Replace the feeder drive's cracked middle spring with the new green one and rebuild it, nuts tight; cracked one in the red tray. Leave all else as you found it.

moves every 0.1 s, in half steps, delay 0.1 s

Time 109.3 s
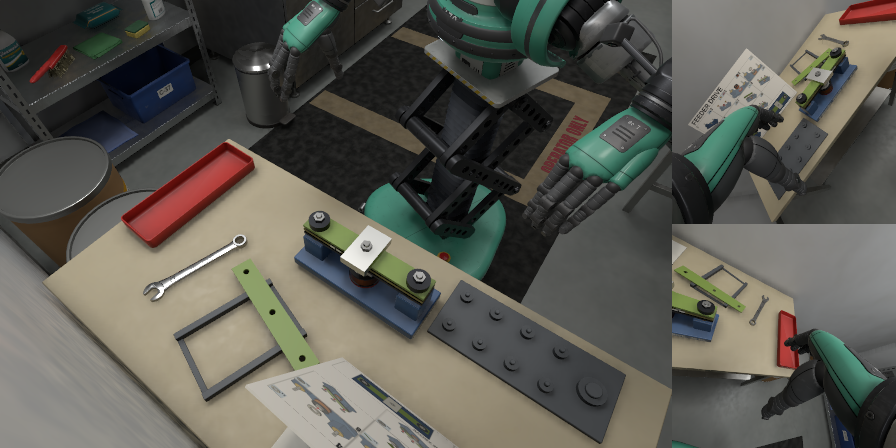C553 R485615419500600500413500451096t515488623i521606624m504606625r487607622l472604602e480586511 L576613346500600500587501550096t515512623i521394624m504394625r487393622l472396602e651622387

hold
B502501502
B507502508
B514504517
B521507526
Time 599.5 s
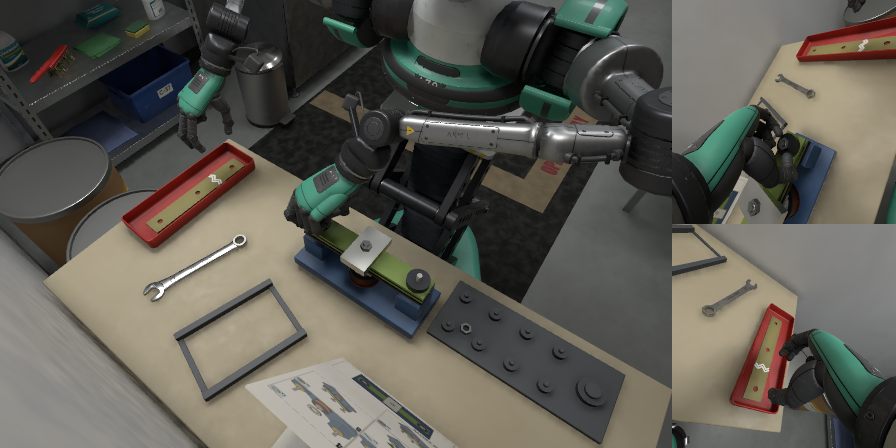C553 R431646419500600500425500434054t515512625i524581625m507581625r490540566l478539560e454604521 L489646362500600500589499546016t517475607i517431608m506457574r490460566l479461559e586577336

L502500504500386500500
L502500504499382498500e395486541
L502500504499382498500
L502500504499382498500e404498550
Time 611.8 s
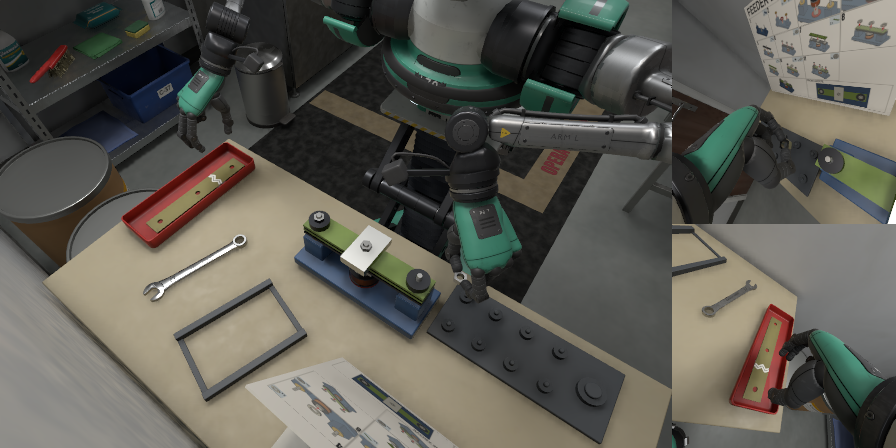C553 R431646419500600500425500434054t515512625i524581625m507581625r490540566l478539560e454603521 L541635328499600500464500593005t518468606i519440608m506455562r490458556l478458551e616579337

L462496522501464497500e420464496
L462502522499464498500e421462502
L466508521500468500500e431462508
L480526514500480500500e453472509
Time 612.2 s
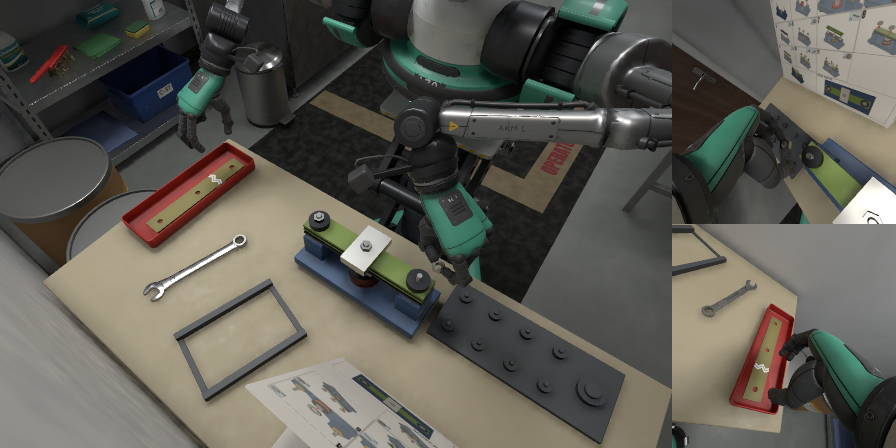C553 R431646419500600500425500434054t515512625i524581625m507581625r490540566l478539560e454604521 L534635333500600500441500581005t518468606i519440608m506455562r490458556l478458551e600571337

L493536503
L500528500
hold
hold
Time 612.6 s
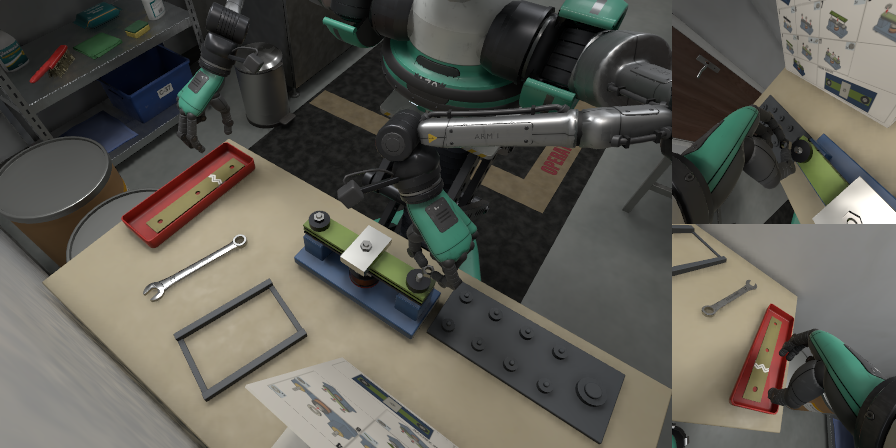C553 R431646419500600500425500434054t515512625i524581625m507581625r490540566l478539560e454604521 L533641333501600500439500579005t518468606i519440608m506455562r490458556l478458551e596571338

hold
L500500500
L496502502
L492504502
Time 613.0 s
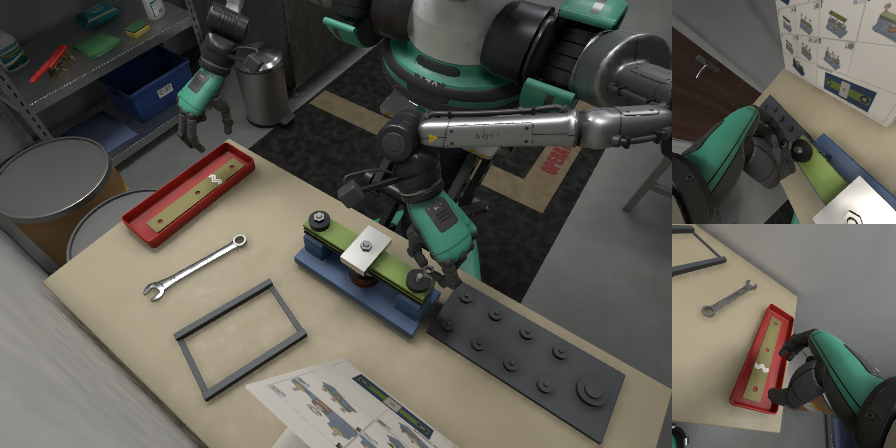C553 R431646419500600500425500434054t515512625i524581625m507581625r490540566l478539560e454604521 L532641333500600500439500579005t518468606i519440608m506455562r490458556l478458551e596571338

L490504502
L490504502
L492506502
L494506501
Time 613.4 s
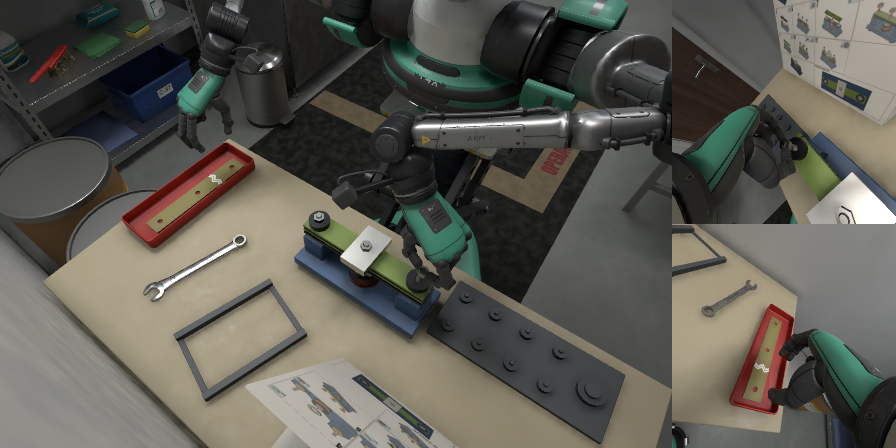C553 R431646419500600500425500434054t515512625i524581625m507581625r490540566l478539560e454604521 L530642334501600500439500579005t518468606i519440608m506455562r490458556l478458551e594571337

L496506502
L498504501
L500504500
hold
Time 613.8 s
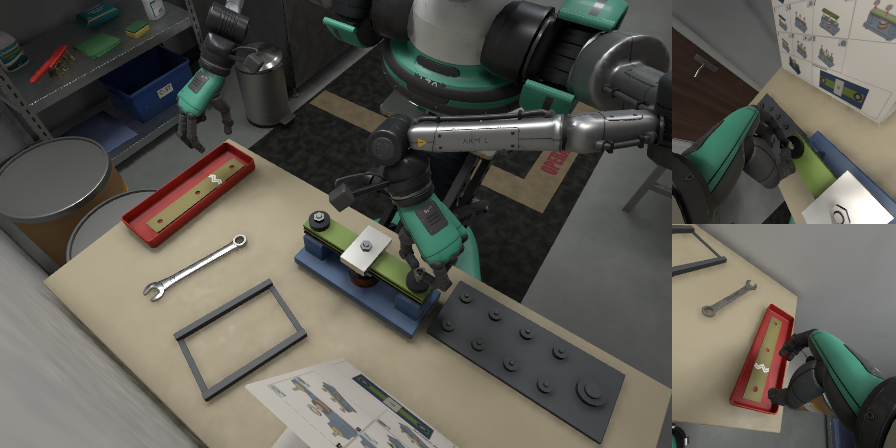C553 R431646419500600500425500434054t515512625i524581625m507581625r490540566l478539560e454604521 L530643334500600500439500579005t518468606i519440608m506455562r490458556l478458551e593572337

L500502500
L500502500
L500502500
L500502500
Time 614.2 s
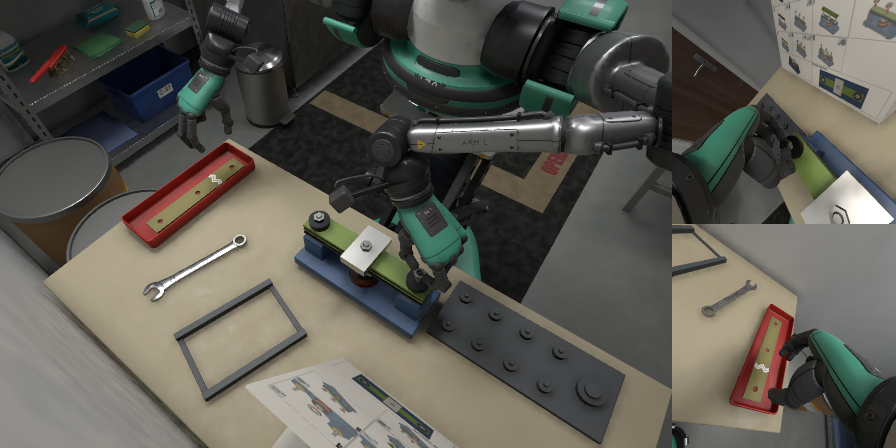C553 R431646419500600500425500434054t515512625i524581625m507581625r490540566l478539560e454604521 L530644334500600500439500579005t518468606i519440608m506455562r490458556l478458551e593572337

L501502502
L501504502
L500504500
L500498500
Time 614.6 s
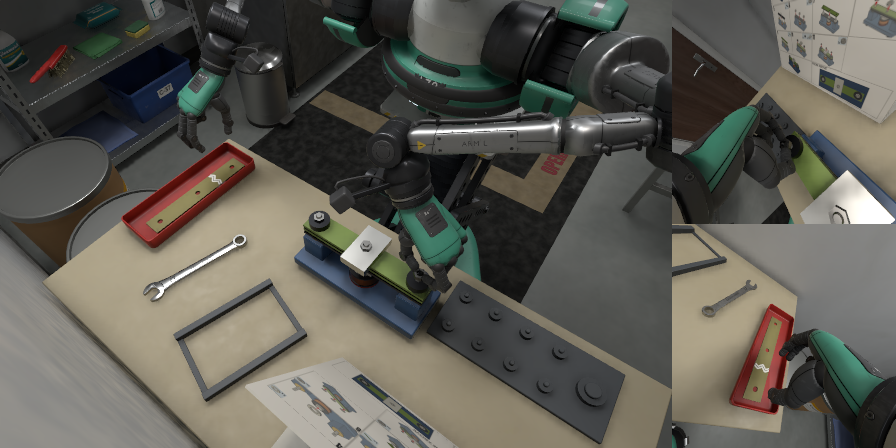C553 R431646419500600500425500434054t515512625i524581625m507581625r490540566l478539560e454604521 L530644334500600500439500579005t518467606i519440608m506455562r490458556l478458551e593572337

hold
hold
L500498500
hold
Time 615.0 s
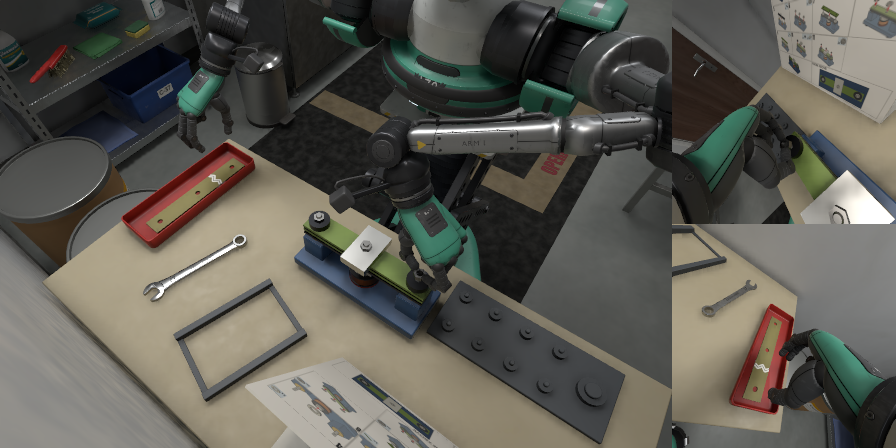C553 R431646419500600500425500434054t515512625i524581625m507581625r490540566l478539560e454604521 L530644334500600500439500579005t518467606i519440608m506455562r490458556l478458551e593572337

hold
L502498499
L502496499
L503496501
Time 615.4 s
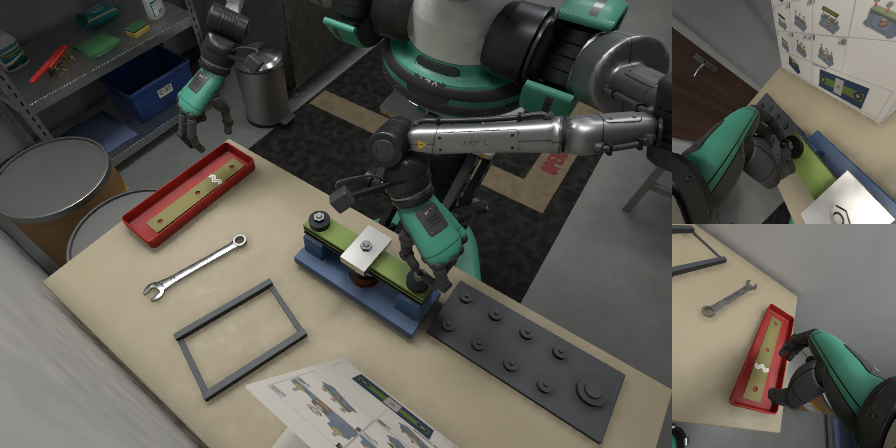C553 R431646419500600500425500434054t515512625i524581625m507581625r490540566l478539560e454604521 L530643334500600500439500579005t518467606i519440608m506455562r490458556l478458551e593572337

hold
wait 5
L500500500
L500502500
hold
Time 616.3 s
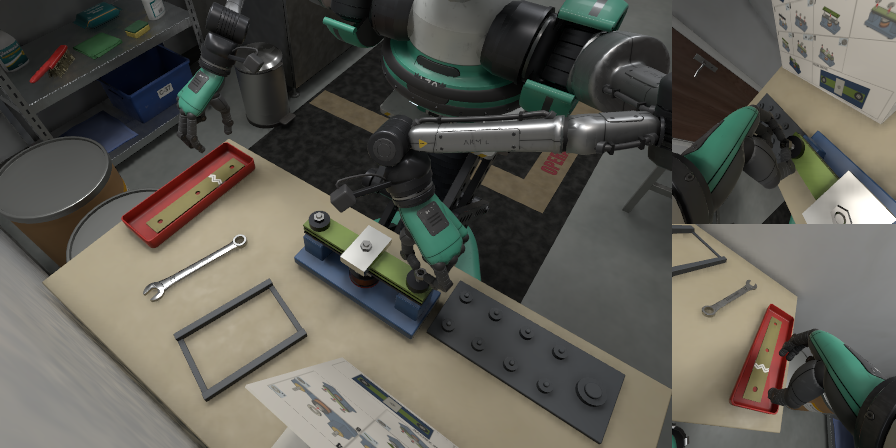C553 R431646419500600500425500434054t515512625i524581625m507581625r490540566l478539560e454604521 L530643334500600500439500579005t518467606i519440608m506455562r490458556l478458551e593572337

L500502500
L500502500
L502502499
L502502499
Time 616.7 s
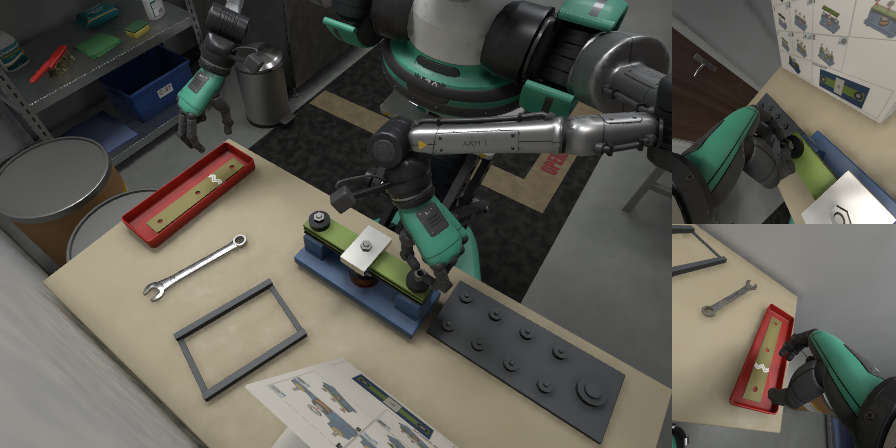C553 R431646419500600500425500434054t515512625i524581625m507581625r490540566l478539560e454604521 L530644334500600500439500579005t518467606i519440608m506455562r490458556l478458551e593572337

L500502500
L500502500
L500502500
L500504500
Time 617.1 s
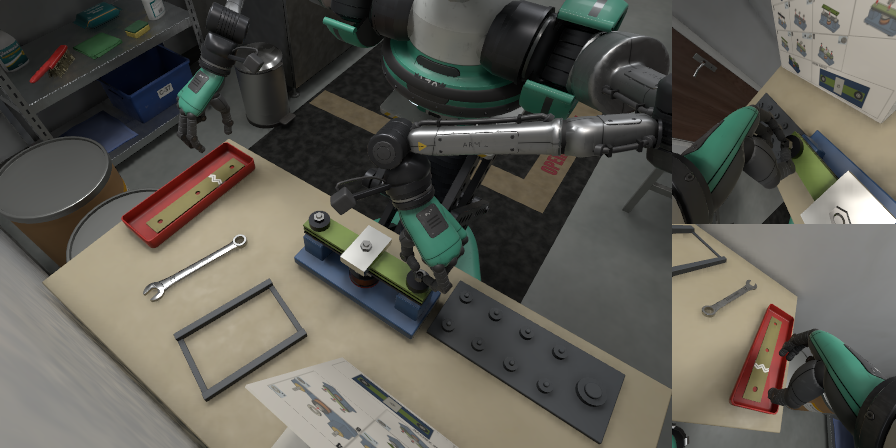C553 R431646419500600500425500434054t515512625i524581625m507581625r490540566l478539560e454604521 L530644334500600500439500579005t518467606i519440608m506455562r490458556l478458551e593573337

Lt500493497i502511494r500499499
L500500500
hold
hold
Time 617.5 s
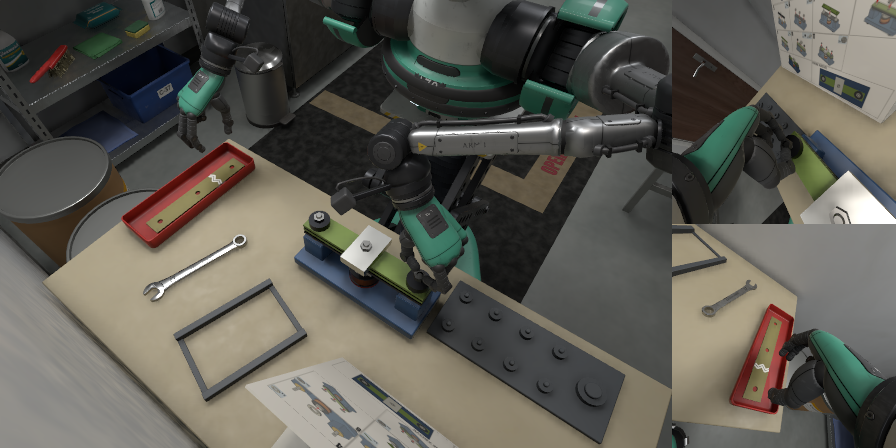C553 R431646419500600500425500434054t515512625i524581625m507581625r490540566l478539560e454604521 L530645334500600500439500579005t518467606i519440608m506455562r490457556l478458551e593573337

L500500500
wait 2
L499500498501542502500t501491496i502512493
L498500496501584502500t501488494i502515491
L500500496501604502500e593504505
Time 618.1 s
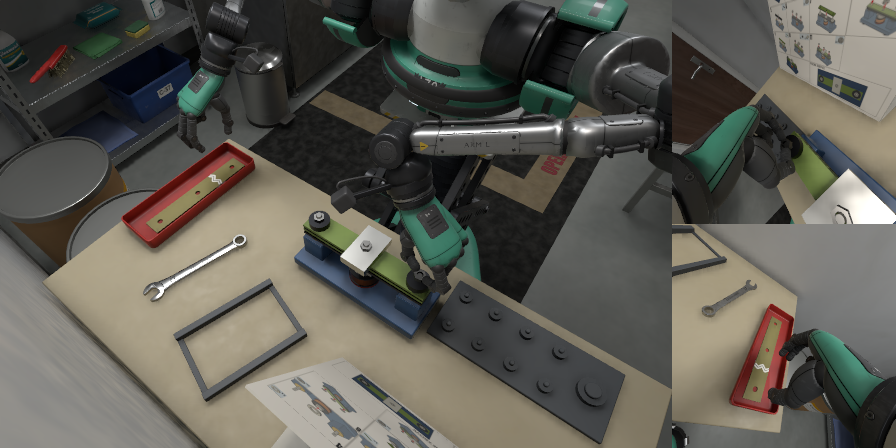C553 R431646419500600500425500434054t515512625i524581625m507581625r490540566l478539560e454604521 L530645334500600501455499589005t518467606i520440608m506455562r490457556l478458551e600573337

L498500496500606500500t502487494i501516490
L498500496500608500500
L498502496500608500500e616544520
L498502496500606500500
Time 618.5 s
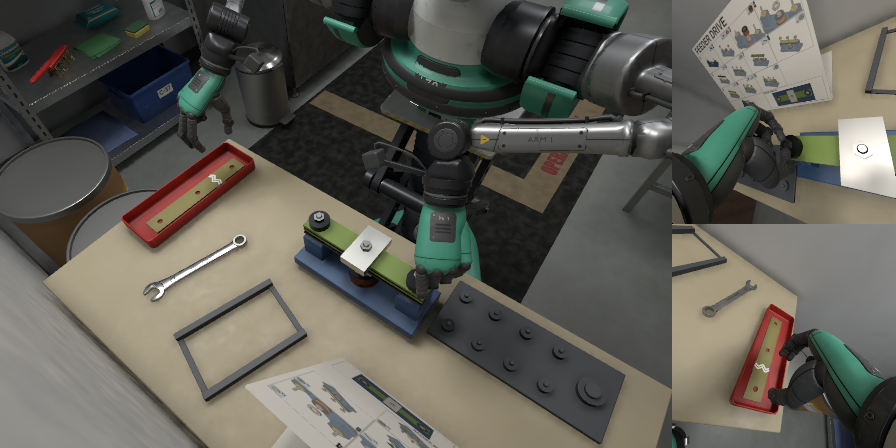C553 R431646419500600500425500434054t515512625i524581625m507581625r490540566l478539560e454604521 L530645333500600501530499595005t518468607i518440608m506455562r490457556l478458551e622579340

L498502496500604500500
L498502496501600502500e566538526
L496502497501596502500
L496502497501592502500
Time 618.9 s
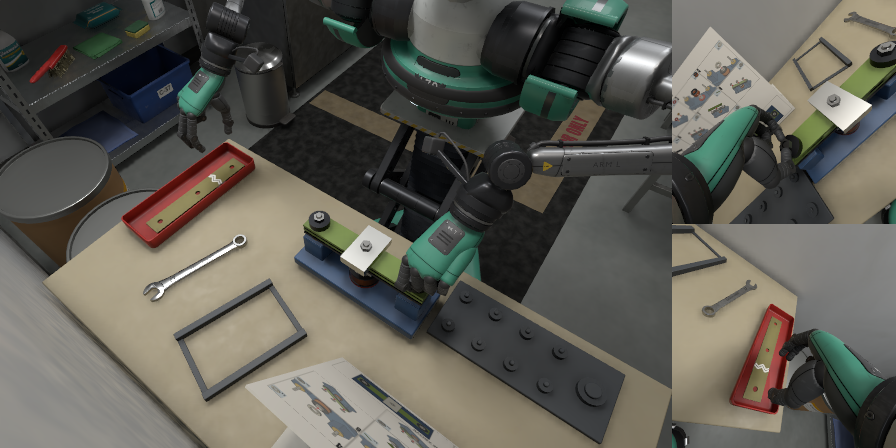C553 R431646419500600500425500434054t515512625i524581625m507581625r490540566l478539560e454604521 L529645332501600500586499550005t518468607i518440608m506455562r490457556l478458551e636586344

L496502497501590502500e502524495
L496502497501590502500
L497502499500594500500
L497502499500598500500
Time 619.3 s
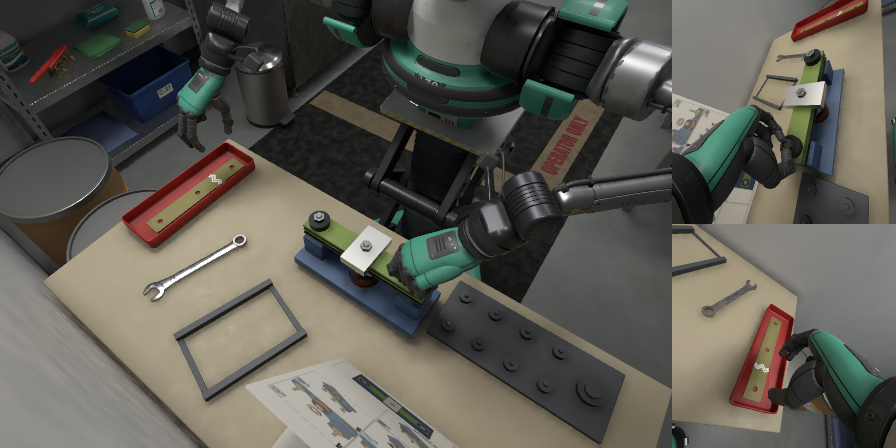C553 R431646419500600500425500434054t515512625i524581625m507581625r490540566l478539560e454604521 L529645332500600500600500496005t519468607i518441608m506455562r490457556l478458551e635589343

L498502501502602499500
L498502501502606499500
L498502501502608499500
L498502501504608498500e403502473
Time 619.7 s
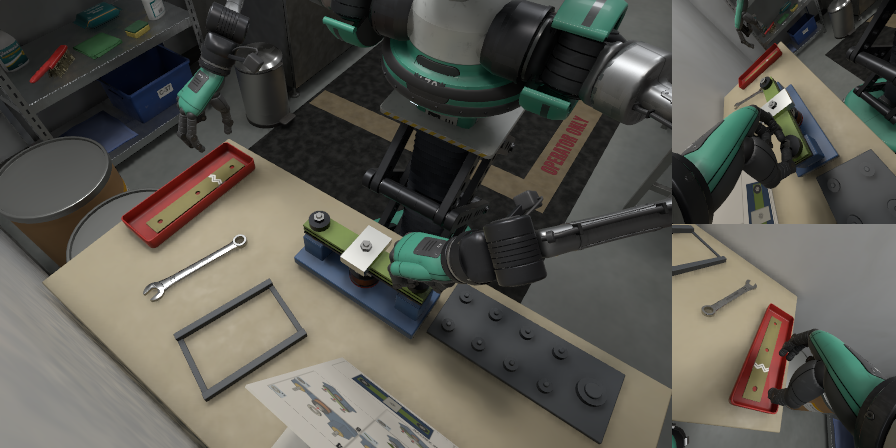C553 R431646419500600500425500434054t515512625i524581625m507581625r490540566l478539560e454604521 L528645332500600499572499431005t519468607i518441608m506455562r490457556l478458551e622590337

L499502503504608498500
L501502502502608499500e403498486
L501502502502608499500e407484495
L500502500501598497500
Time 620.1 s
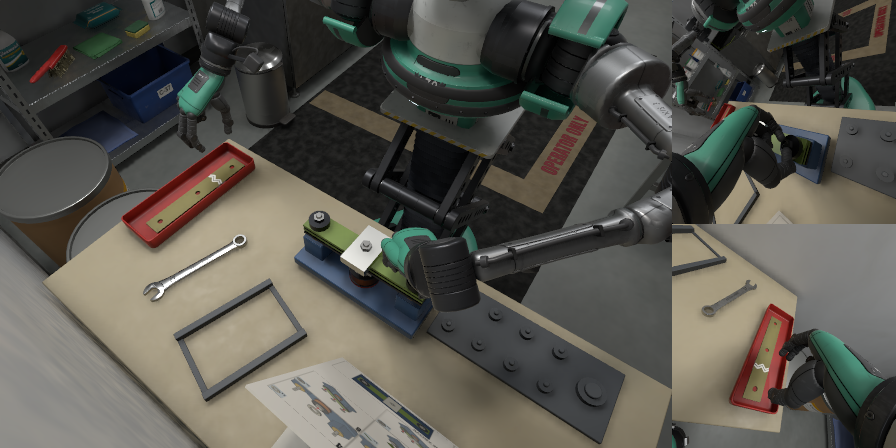C553 R431646419500600500425500434054t515512625i524581625m507581625r490540566l478539560e454604521 L528645333499600500494500400005t519468607i518440608m506455562r490457556l478458551e599589333

L499502498501560497500
L499502498501524497500
Lt499487493
hold
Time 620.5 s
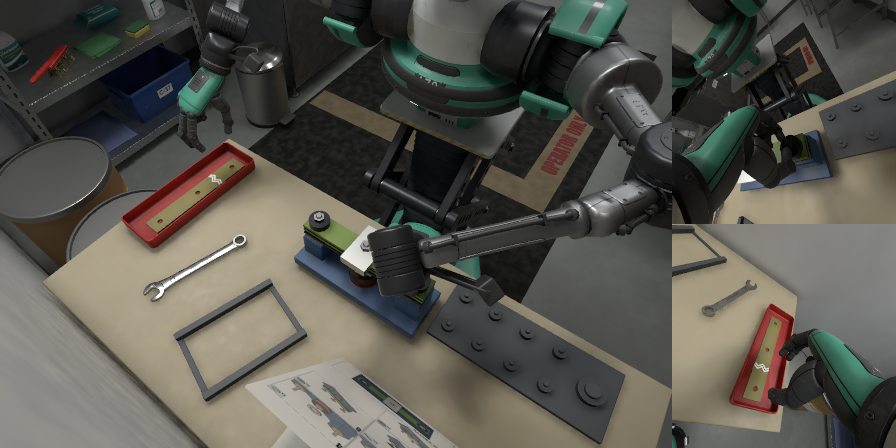C553 R431646419500600500425500434054t515512625i524581625m507581625r490540566l478539560e454604521 L528645334499600500459500409005t519468607i518440608m506455562r490457556l478458551e593589333

L498502496499498498500t499491495i502512493
L501504497499496498500t500497499i501504498
L501504497499496498500t500501500i500499500
L501504497501494497500t500502500
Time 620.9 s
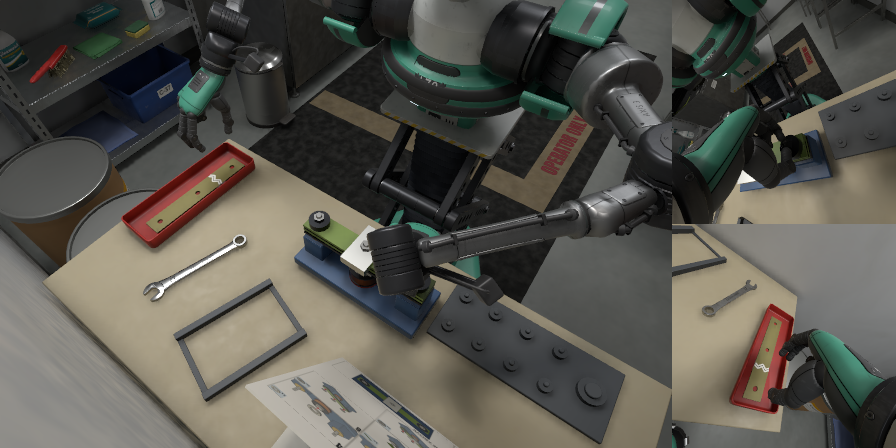C553 R431646419500600500425500434054t515512625i524581625m507581625r490540566l478539560e454604521 L528645334499600500460499408005t519468607i518440608m506455562r490457556l478458551e593589333

L501502497501484497500t501503500i500498500
L499500498499446498500t501503501i500498500e536496501
L499500498500408500500t499506501i499493499m500501502r500501502l500501501
L502498499500388500500t498505500i499492499m500502507r500501504l501502503e592498507
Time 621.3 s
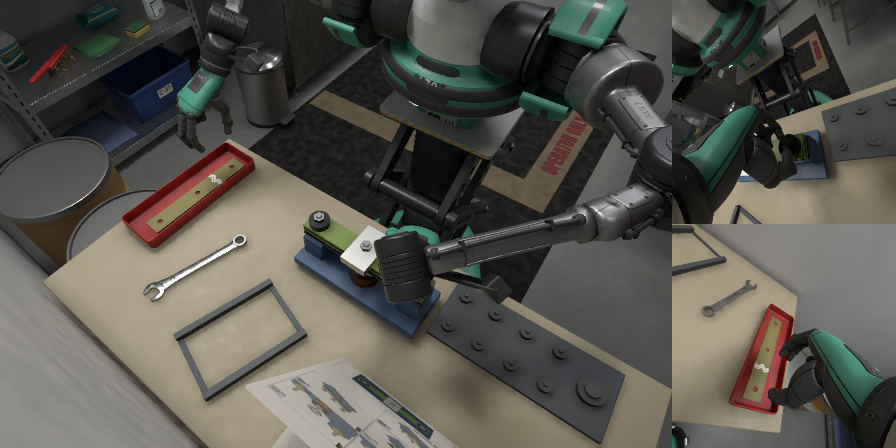C553 R431646419500600500425500434054t515512625i524581625m507581625r490540566l478539560e454604521 L528645333500600499476499403009t519470607i518437609m506455562r490457556l478458551e596589333

L504500498500384500500t498503499i499494499m500502508r500502507l501502506
L502498499500382500500i500499500m500501507l500501504
L502498499501384502500m500500505r500501503e602502529
L502498499501386502500m500499504r500500502l500500502
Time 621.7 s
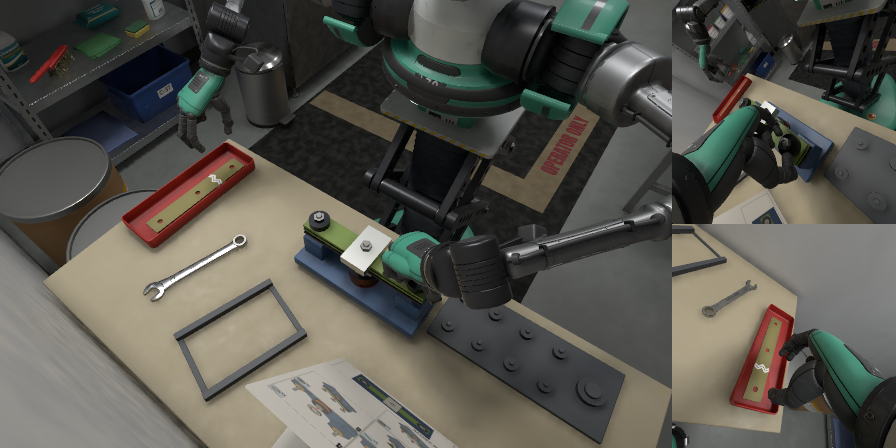C553 R431646419500600500425500434054t515512625i524581625m507581625r490540566l478539560e454603521 L528646333501600499555499416016t517475606i517430608m506457570r490459562l479460556e616589335

L502498499501388502500r500500502
L503498501500398500500
L503498501498406501500r500500502l500500502e543496526
L503498501498410501500
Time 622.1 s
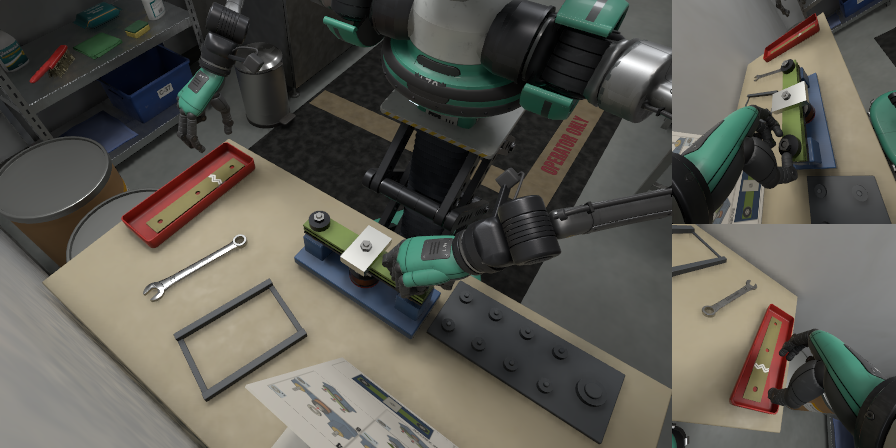C553 R431646419500600500425500434054t515512625i524581625m507581625r490540566l478539560e454604521 L529646332501600500598499480016t517475606i517431608m506456574r490459564l478460558e633590342

L501498502500412500500
L503500501500410500500r500500501l501501501e491504495
L502500499500404500500
L502500499500398500500
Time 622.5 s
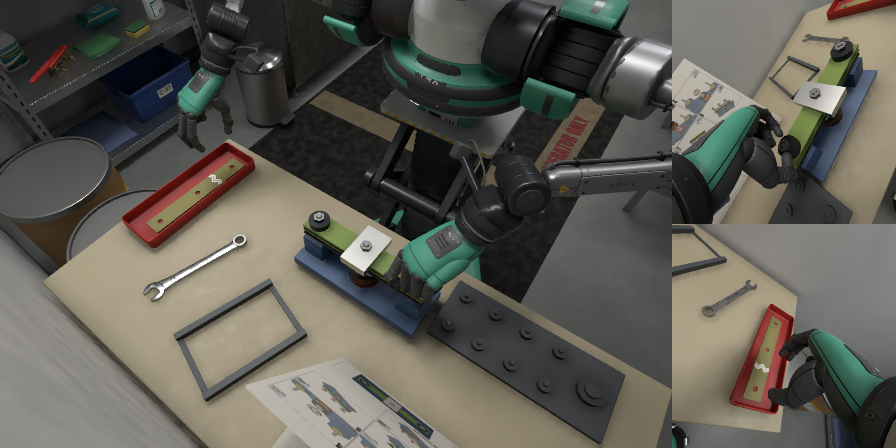C553 R431646419500600500425500434054t515512625i524581625m507581625r490540566l478539560e454604521 L529645332500600501586499551016t517475606i517431608m506456574r490459566l478461560e634589343

L500498500497392499500
L501498502497386499500e397456465
L501500502499384498500
L501500502498382496500e372466477
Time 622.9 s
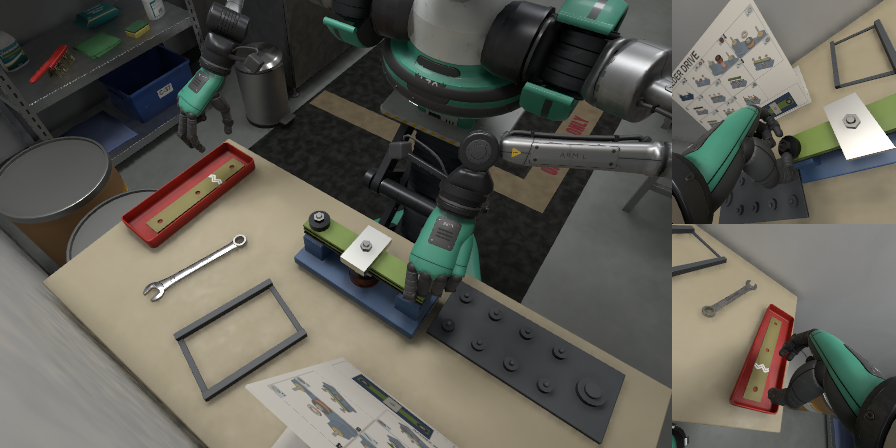C553 R431646419500600500425500434054t515512625i524581625m507581625r490540566l478539560e454604521 L529645333499600501526500597016t517475606i517431608m506456574r490460566l479461560e616582337

L500500504500382496500
L500500504500384496500e389468499
L500500504501412497500e418462510
L501496502499456498500
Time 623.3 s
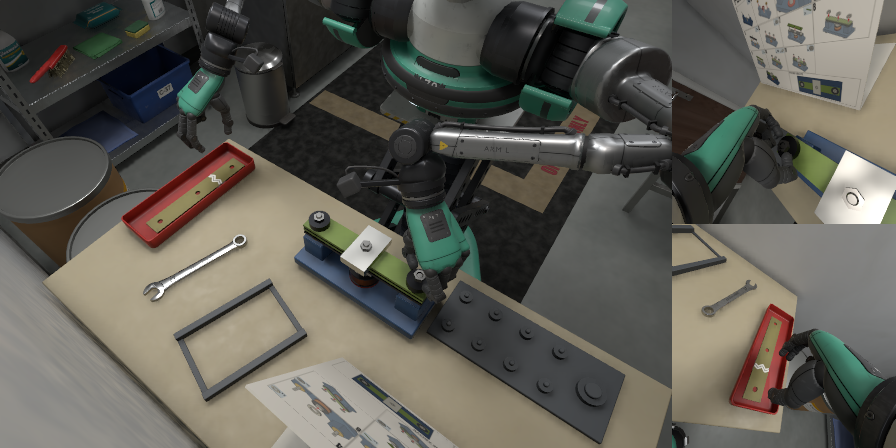C553 R431646419500600500425500434054t515512625i524581625m507581625r490540566l478539560e454604521 L529646333499600500455499589016t517475606i517431608m506456574r490460566l479461560e598578335

hold
hold
hold
hold
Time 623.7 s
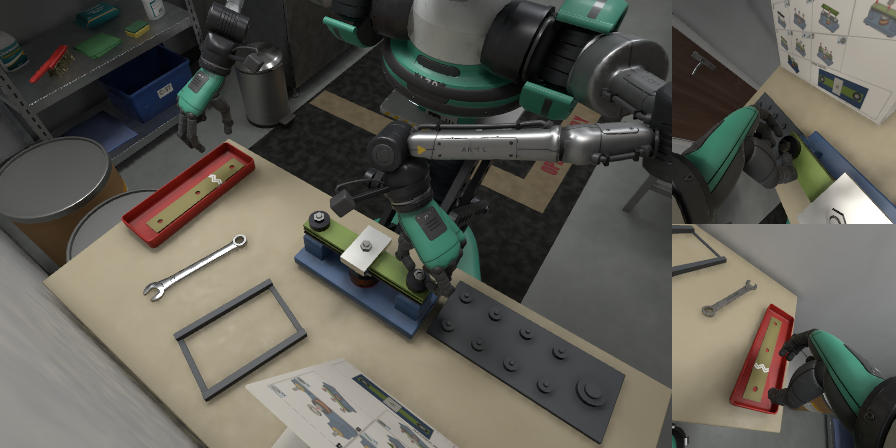C553 R431646419500600500425500434054t515512625i524581625m507581625r490540566l478539560e454604521 L530645333499600500438500579016t517475606i517431608m506456574r490460566l479461560e593575336

L498500501
hold
hold
Li500501500
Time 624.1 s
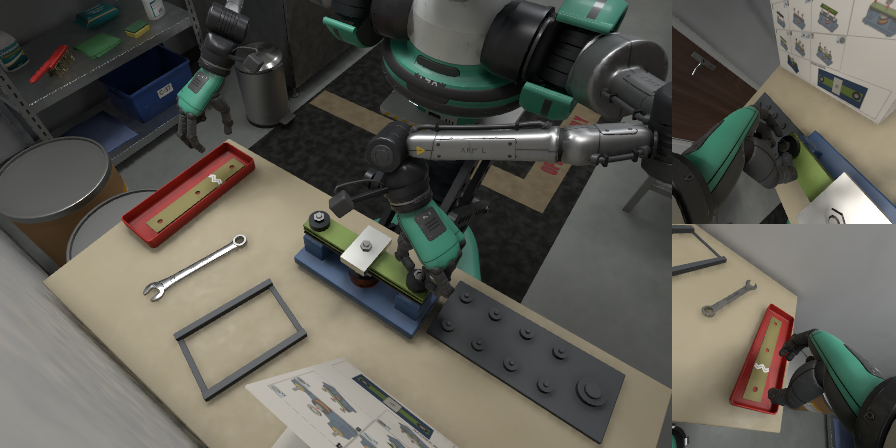C553 R431646419500600500425500434054t515512625i524581625m507581625r490540566l478539560e454604521 L529645333500600500438500579016t517475606i517431608m506456574r490460566l479461560e593575336

Lt500495500i500505500
L500500500500502500500
L501500502500504500500i501505500
Li501505500
L500500500500502500500t500499500i501505500
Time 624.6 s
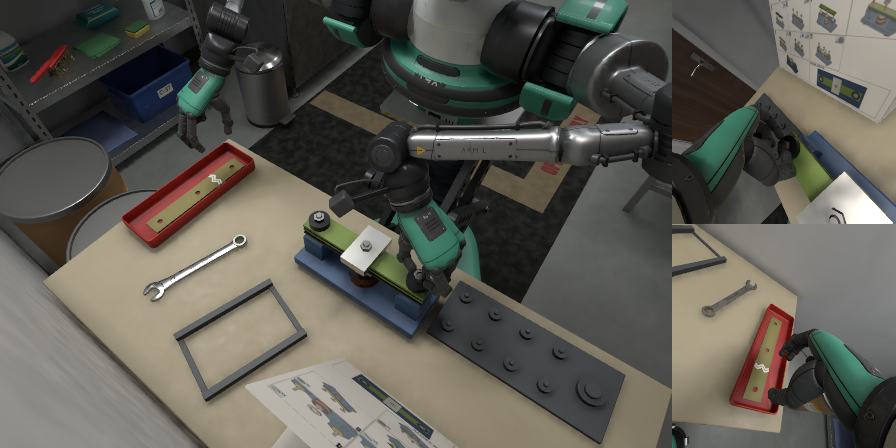C553 R431646419500600500425500434054t515512625i524581625m507581625r490540566l478539560e454604521 L529646334500600500440500580009t517470606i518436608m506456574r490460566l479461560e593575336

L500500500500504500500t500499500i500505500
Lt500497500i500500499
L500500500500510500500t500499499i500503498
L499500498500548500500t501494497i502508496m500500498r500500498l500500498
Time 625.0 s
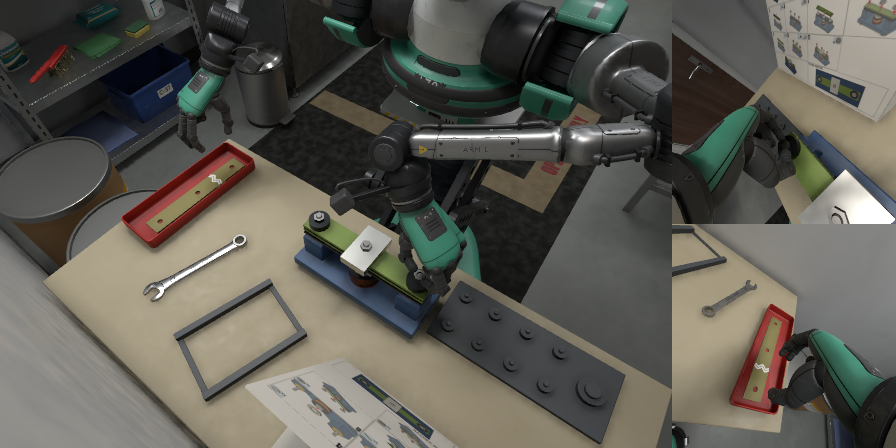C553 R431646419500600500425500434054t515512625i524581625m507581625r490540566l478539560e454604521 L529646333500600500441500581006t517469606i518439608m506456574r490460566l479461560e594575336

L500500496500590500500t501490495i502513494m500500497r500500497
L501500497500612500500t502487494i503513493m500500497l501500497e603506507
L501500497500616500500t502486494i503514493m500500497r500500497l501499497
L499500498500616500500m500500497r500500497
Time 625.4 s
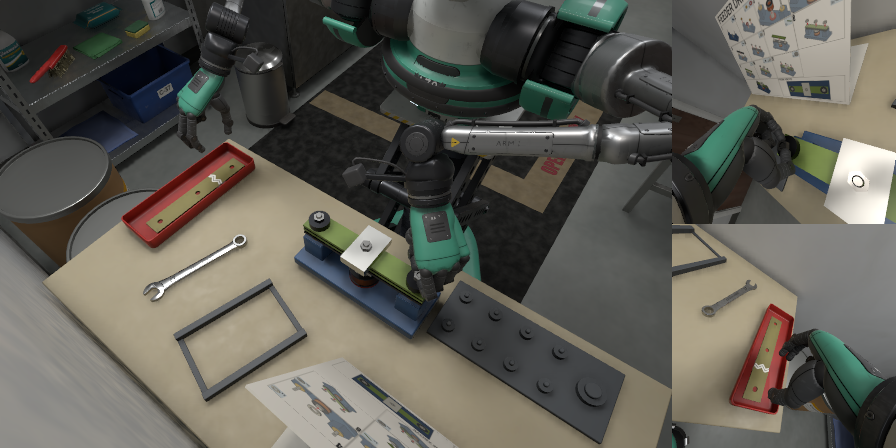C553 R431646419500600500425500434054t515512625i524581625m507581625r490540566l478539560e454604521 L529646333500600500501500600005t517468606i520441608m507456571r490460563l479461557e613577337

L496500497501614502500t502486493m500500497r500500497l500500498e613544528
L496500497501610502500m500500497r500500497l500500498
L496498500500604500500
L496498500500598500500t505487493m500500497r500499497l500499498
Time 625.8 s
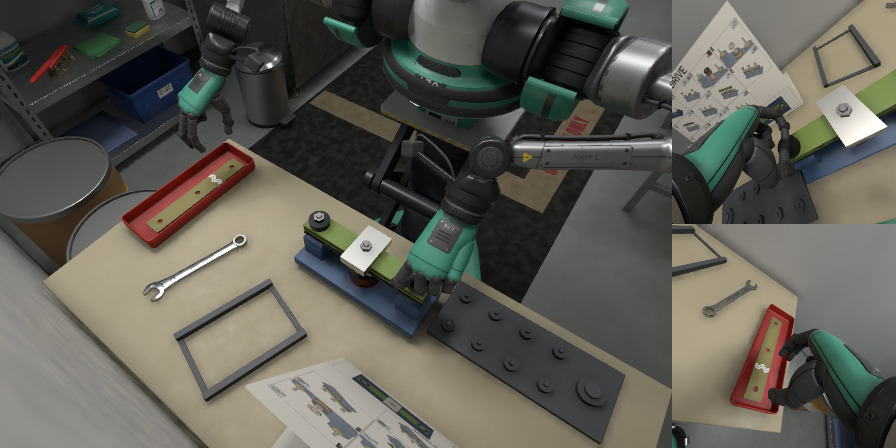C553 R431646419500600500425500434054t515512625i524581625m507581625r490540566l478539560e454604521 L529646333500600500573499568002t515467606i526443607m507456567r490460560l479460554e633586343

L496498500501594502500
L496498500501592502500t506487492i495512492m500500497l500499498
L496498500501592502500m500499498r499499498
L496500500500592500500
